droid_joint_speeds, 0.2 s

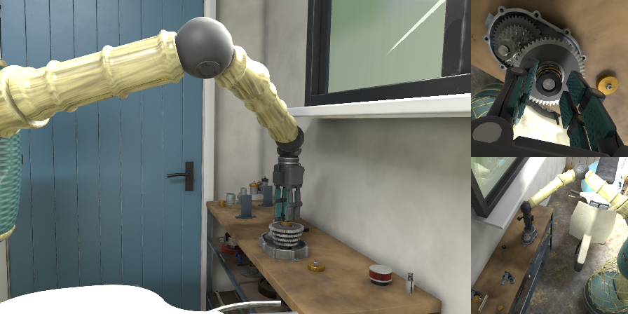R joints 116 47 41 83 113 66 30, 835 -444 126, 0 0 -100, -13 -99 0, 40. Torso joints 735. Base. Camera -21 -1199 401, 65 76 -9, 76 -65 2

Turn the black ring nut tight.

[-0.07, 0.05, 0.14, 0.01, -0.10, 0.07, -1.23, 0.64, 0.000, 0.000, 0.000, 0.00]
